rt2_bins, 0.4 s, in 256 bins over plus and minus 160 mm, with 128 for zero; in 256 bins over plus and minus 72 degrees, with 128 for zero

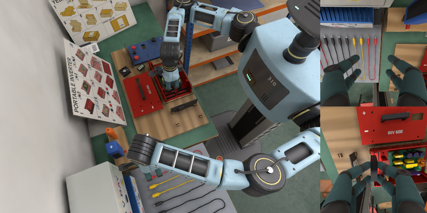R 405 -196 149, 1 0 -100, -9 -100 -1, 9, tips 19 -11 130, 19 13 130, -19 13 131, -19 -12 131. L 600 117 183, 0 0 -100, 2 -100 0, 60, tips 19 38 131, 19 -38 131, -19 -38 131, -19 37 131. Base. Camera 563 249 896, -9 -43 -90, -94 33 -6

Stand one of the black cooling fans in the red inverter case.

0 123 123 92 128 128 130 255 128 128 128 128 128 128 128 128 128 128 128 128 128 128 128 128 128 128 118 128 128 128 128 128 128 128 128 128 128 128 128 128 128 128
